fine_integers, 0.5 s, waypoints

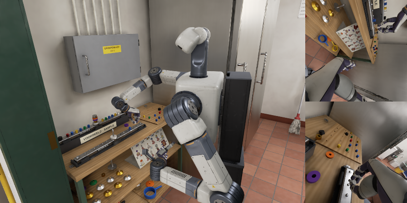R 534 -241 76, -6 -11 -99, -49 -87 12, 7, tips 15 33 124, 24 55 126, 6 54 125, -10 43 56, -22 42 51. L 215 -46 53, -29 -92 26, -64 38 66, 96, tips 15 12 123, 21 -106 124, 4 -106 125, -13 -107 122, -28 -104 102. Base. Camera -86 813 662, 38 -86 -34, -92 -39 -4
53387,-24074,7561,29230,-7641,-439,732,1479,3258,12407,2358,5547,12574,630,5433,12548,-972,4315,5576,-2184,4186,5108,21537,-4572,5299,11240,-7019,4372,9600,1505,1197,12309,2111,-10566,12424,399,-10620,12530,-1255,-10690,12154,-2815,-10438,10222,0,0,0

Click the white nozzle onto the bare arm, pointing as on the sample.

53349,-24424,5561,29277,-7448,-444,0,1680,5204,11709,2156,4399,12075,533,4685,12150,-982,4339,5558,-2149,4187,5109,21542,-4574,5318,11244,-7017,4369,9600,1501,1195,12310,2112,-10563,12425,399,-10616,12531,-1258,-10692,12153,-2816,-10435,10223,-10,-22,4
